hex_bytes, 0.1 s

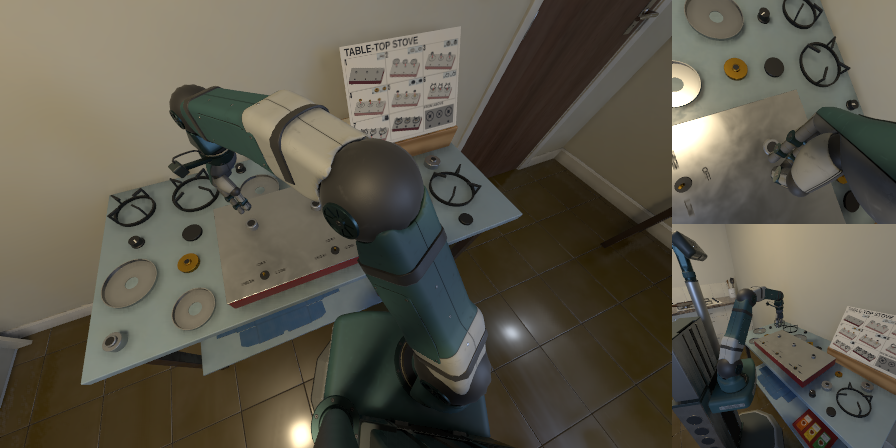R -226 471 355, 44 82 -37, -63 57 53, 0, tips 12 38 122, 24 53 127, 3 52 125. Base. Camera 658, 0 84 54, 100 0 0

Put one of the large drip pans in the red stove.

7FC7E984F777801801FF38008008007E87F380080D7FB801800800800
